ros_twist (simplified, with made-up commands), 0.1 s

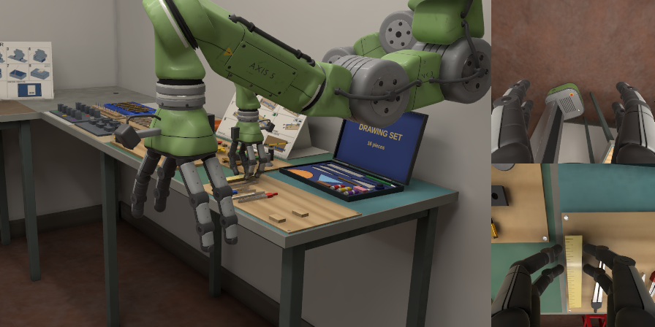R 621 -335 20, 0 0 -100, -88 48 0, 31, tips 19 -23 147, 18 24 147, -18 24 147, -18 -24 147. L 320 531 217, 0 0 -100, 92 -38 0, 126, tips 18 74 147, 18 -74 147, -18 -74 147, -18 74 147. Base. Camera -54 1159 495, 40 -88 -26, -91 -42 3

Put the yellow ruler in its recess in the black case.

right_twist: {linear: {x: 0.002, y: 0.004, z: -0.007}, angular: {x: 0.00, y: 0.00, z: 0.00}}
right_gripper: {position: 0.031}
right_thumb: {thumb_x: 0.000, thumb_y: 0.000, thumb_z: 0.000}
right_index: {index_x: 0.000, index_y: 0.000, index_z: 0.000}
right_middle: {middle_x: 0.000, middle_y: 0.000, middle_z: 0.000}
right_ring: {ring_x: 0.000, ring_y: 0.000, ring_z: 0.000}
left_twist: {linear: {x: 0.000, y: 0.000, z: 0.000}, angular: {x: 0.00, y: 0.00, z: 0.00}}
left_gripper: {position: 0.126}
left_thumb: {thumb_x: 0.000, thumb_y: 0.000, thumb_z: 0.000}
left_index: {index_x: 0.000, index_y: 0.000, index_z: 0.000}
left_middle: {middle_x: 0.000, middle_y: 0.000, middle_z: 0.000}
left_ring: {ring_x: 0.000, ring_y: 0.000, ring_z: 0.000}
cmd_vel: {linear: {x: 0.000, y: 0.000}, angular: {z: 0.00}}
